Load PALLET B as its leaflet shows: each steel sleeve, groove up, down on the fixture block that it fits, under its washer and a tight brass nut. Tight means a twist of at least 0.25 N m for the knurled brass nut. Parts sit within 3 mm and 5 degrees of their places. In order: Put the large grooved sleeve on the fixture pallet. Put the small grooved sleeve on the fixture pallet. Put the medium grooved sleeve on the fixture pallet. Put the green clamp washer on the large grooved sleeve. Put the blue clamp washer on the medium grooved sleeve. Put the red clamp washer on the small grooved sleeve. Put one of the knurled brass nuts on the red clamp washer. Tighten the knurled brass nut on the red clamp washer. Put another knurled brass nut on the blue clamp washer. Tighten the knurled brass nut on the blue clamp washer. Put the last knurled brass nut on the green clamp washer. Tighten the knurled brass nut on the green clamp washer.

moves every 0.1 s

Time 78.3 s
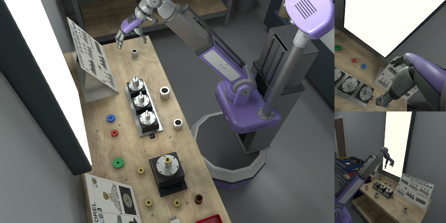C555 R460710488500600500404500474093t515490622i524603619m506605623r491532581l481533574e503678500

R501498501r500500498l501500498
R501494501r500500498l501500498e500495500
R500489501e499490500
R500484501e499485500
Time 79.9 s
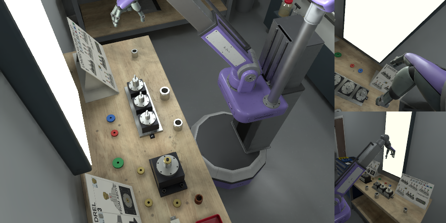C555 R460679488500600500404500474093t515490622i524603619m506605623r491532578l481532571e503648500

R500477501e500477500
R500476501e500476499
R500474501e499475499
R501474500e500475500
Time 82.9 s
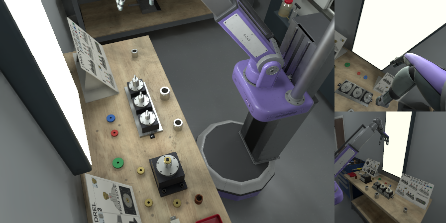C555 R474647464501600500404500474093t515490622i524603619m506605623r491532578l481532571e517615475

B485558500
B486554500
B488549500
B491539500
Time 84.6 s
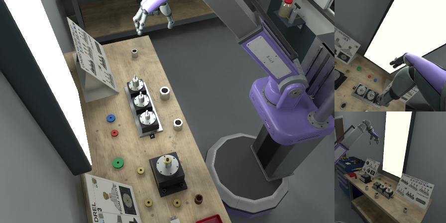C555 R490650438500600500404500473087t515497622i524599621m506599623r491532578l481532571e533618449

R503545519500498500500t500510500i500490502m500490500
R504550521500497500500t500511500i500495501m500494500r500499498l501500499
R504554523500497500500t500499500i500499500m501500500r500499500l501500500
R504554522500497500500t499500500i500499500m500499500
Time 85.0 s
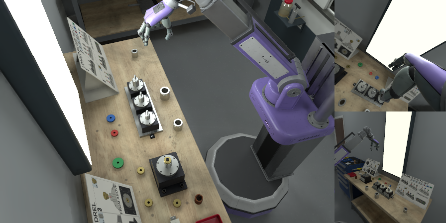C555 R491670445500600500405500470067t515507622i524590623m506590623r491531577l482532570e535636457

R503554522500497500500t500507500i500492501m500494500r500500499l501500500
R503553522500497500500t501524497i499485501m500485498r500499496l501499497
R503554522500497500500t501500500i500501500m500499500r500501500l501500500
R504554522501497500500t500493500i500506499m500505500r500500501l500501501
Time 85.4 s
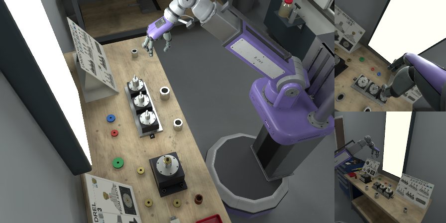C555 R492691454500600499406500466045t516520621i523580624m506581622r492531576l482531569e537655464

R504554522501497500500m500508501
R504554522500497500500
R503553522500497501500t500498500
R503554523500497501500
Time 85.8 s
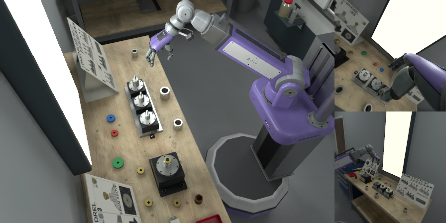C555 R493712462500600499408500462066t515507622i524589622m506589623r492531578l481533570e539674472

R503553522501497500500t500499500
R504553522501497500500
R504554522501497500500
R504554522500497500500
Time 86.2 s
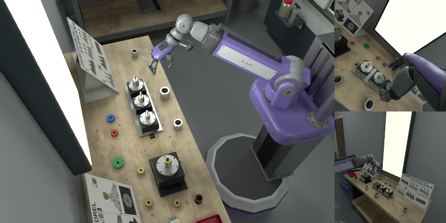C555 R494734471500600500409500458067t515507622i524589622m506589623r492531578l481533570e541691479

R503553522500497500500
R503554521500497500500
R503553521501497500500
R504553521501497500500
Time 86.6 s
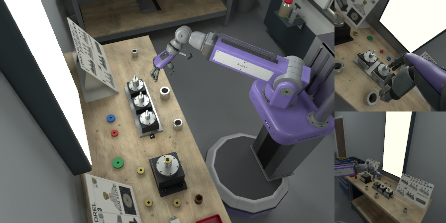C555 R495755479500600499411500454067t515507622i524589622m506589623r492531578l481533570e541709487

R504553522501497500500
R504553522500497500500
R503550519
R502546517
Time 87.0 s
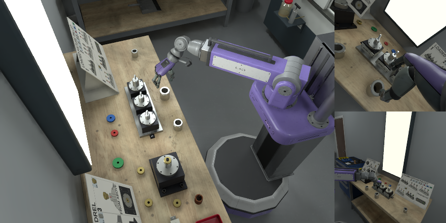C555 R496776487500600499413500450067t515507622i524589622m506589623r492531578l481533570e541725494

R502534511501499500500
R502524507
R501512502
hold
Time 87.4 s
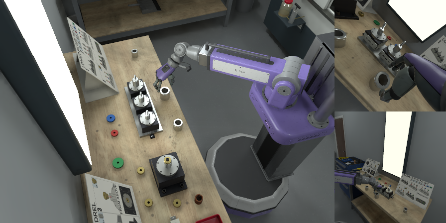C555 R497787491500600500414500450067t515507622i524589622m506589623r492531578l481533570e541734497

R500499500
hold
hold
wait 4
R500504499
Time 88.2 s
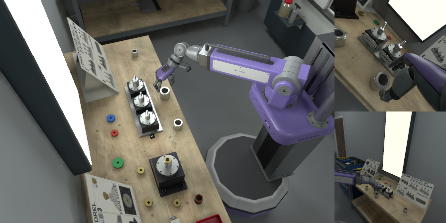C555 R496787491500600500414500450067t515507622i524589622m506589623r492531578l481533570e541734497

R500510498
R500517498
R501521499t500502500i500494501m500498500
R501519499t500505500i500491501m500495500
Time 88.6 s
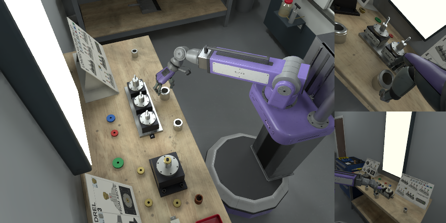C555 R496794490500600500414500450064t515507622i524586623m506588623r492531578l481533570e541739496

R501515500t500509500i500488500m500492500
R500508500t500511500i500490500m500490500
Ri500493500m500489500
Rt500502499i499497499m500497499r500500499l501500500
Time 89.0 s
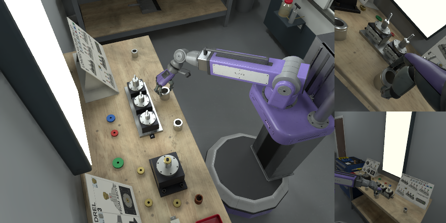C555 R496797490500600500414500450050t515513623i524578623m506579624r492531578l481533570e541742496

Rt501521496i498488499m500490497r500499496l501499497
Rt503537488i498480497m499482494l502499496
R501496500t504542485i498477496m499479493r500499496
R500488500t504544483i498473494m499475492r500499496l502500496
